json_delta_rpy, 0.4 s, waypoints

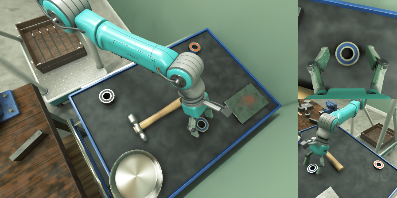R 1199 376 979, 62 17 -76, 26 -96 0, 78. Camera 1153 128 1467, -25 26 -93, 54 83 9

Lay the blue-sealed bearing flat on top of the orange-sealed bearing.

{"arm": {"position": {"x": -0.2, "y": 0.3, "z": -0.3}, "rotation": {"roll": -0.1, "pitch": 0.3, "yaw": -0.4}, "grip": 0.40}}
